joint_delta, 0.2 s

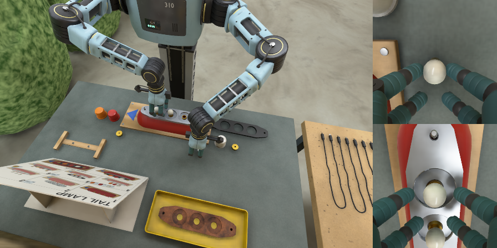R joints 98 6 -109 96 -84 71 87, 388 50 916, 0 0 -100, -100 -1 0, 41, tips 19 -29 131, 19 28 131, -19 22 130, -19 -21 130. L joints 88 46 -110 89 -91 69 45, 505 240 853, 0 0 -100, 100 1 0, 22, tips 19 19 131, 19 -19 131, -19 -16 130, -19 16 130. Torso joints 716. Base. Camera 834 261 1570, -52 -11 -85, -23 97 1

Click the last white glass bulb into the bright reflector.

R502501501501501502500499t500501500i500501500m500506501r500494501 L502502500504500501502485t500496499i500505499m500501500r500499500 B500500500
